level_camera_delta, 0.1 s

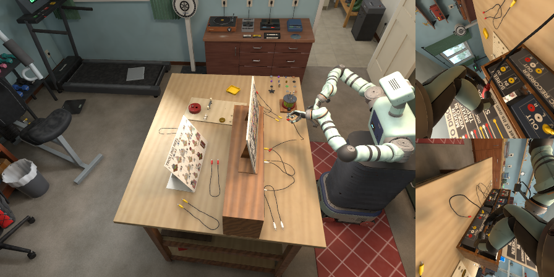R 604 1212 1241, -67 72 18, -26 0 -97, 10, tips 14 24 90, 14 56 92, 5 36 63. L 437 1143 1110, -87 41 -27, 30 0 -95, 2, tips 15 -28 90, 16 -49 92, 5 -37 53. Base. Camera 1413, -5 76 65, 100 6 0

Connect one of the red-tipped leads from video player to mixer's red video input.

R500500500500500500501t500500500i500500500m500500500 L503463505494507516498t501496498i501504498m500500500 B500500500
